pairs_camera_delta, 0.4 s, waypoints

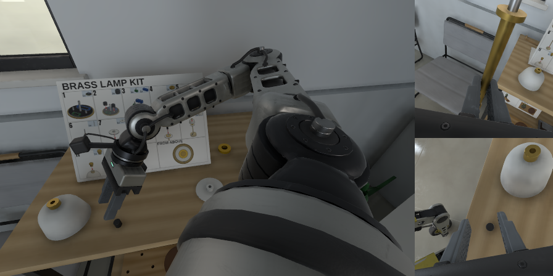R -221 150 387, -44 88 19, -62 -45 64, 40. L -441 234 65, -45 -15 88, 87 -31 39, 11. Base. Head -65 38. Camera 1243, 0 -79 -62

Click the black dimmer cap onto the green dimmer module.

R: position x=-2 y=+49 z=+37 rotation rx=+1.5 ry=-2.5 rz=+0.0 | L: position x=+0 y=+0 z=+0 rotation rx=+0.1 ry=+0.0 rz=+0.0 grip=-11 | base forward=+0 left=+0 turn_left=+0.0
